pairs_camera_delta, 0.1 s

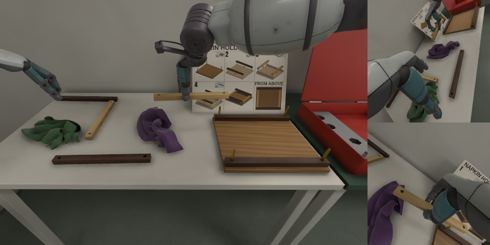R 3 -105 637, -1 81 59, -10 -58 81, 18, tips 21 39 153, 30 77 154, 6 78 154. L -418 -52 466, 1 82 58, -71 41 -57, 119, tips 22 14 152, 30 -130 154, 6 -130 154. Base. Head 0 35. Camera 433, 0 -81 -58

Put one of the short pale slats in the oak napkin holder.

R: position x=+40 y=+4 z=-6 rotation rx=+0.0 ry=+7.6 rz=+4.8 grip=-15 thumb thumb_x=+3 thumb_y=+24 thumb_z=-8 index index_x=-1 index_y=-17 index_z=-6 middle middle_x=+1 middle_y=-8 middle_z=-4 | L: position x=+0 y=+0 z=+0 | base forward=+0 left=+0 turn_left=+0.0 | head pan=+0.1 tilt=+0.0
